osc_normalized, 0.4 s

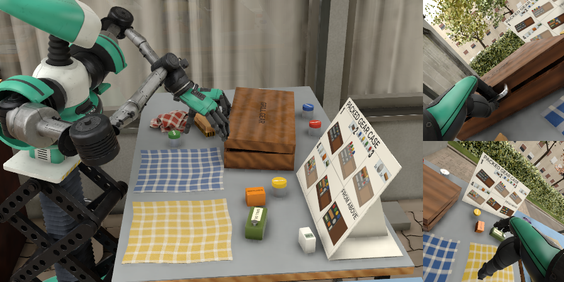R 483 7 1045, 0 0 -100, 100 0 0, 96, tips 15 -12 123, 21 106 124, 4 106 125, -13 107 122, -28 104 102. L 429 400 909, 44 8 -89, -88 -17 -45, 0, tips 16 -44 124, 24 -51 125, 6 -48 123, -10 -43 56, -22 -42 51. Base. Camera 885 -1258 1702, -26 85 -46, 96 28 -3

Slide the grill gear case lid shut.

[0.000, 0.000, 0.000, 0.000, 0.000, 0.000, -1.00, 0.000, 0.000, 0.000, 0.000, 0.000, 0.000, 0.000, 0.000, 0.000, 0.000, 0.000, 0.000, 0.000, 0.000, 0.000, -0.012, -0.004, -0.059, 0.000, 0.000, 0.000, 1.00, 0.000, 0.000, 0.000, 0.000, 0.000, 0.000, 0.000, 0.000, 0.000, 0.000, 0.000, 0.000, 0.000, 0.000, 0.000, 0.000, 0.000, 0.000]
